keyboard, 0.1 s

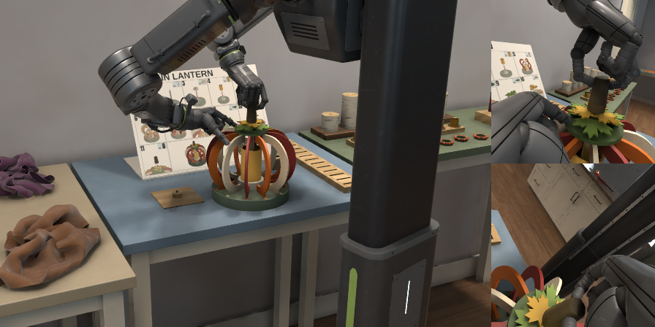R 20 438 1568, 1 100 -1, 77 -1 -64, 9, tips 13 25 91, 16 54 92, 5 38 52, -8 36 47, -19 35 43. L -34 487 1532, 80 59 -4, -19 19 -96, 55, tips 13 6 104, 13 -86 105, 5 -36 62, -8 -33 56, -18 -33 50. Base. Camera 1472, 0 35 94, 100 -1 0

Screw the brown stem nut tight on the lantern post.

R> x9
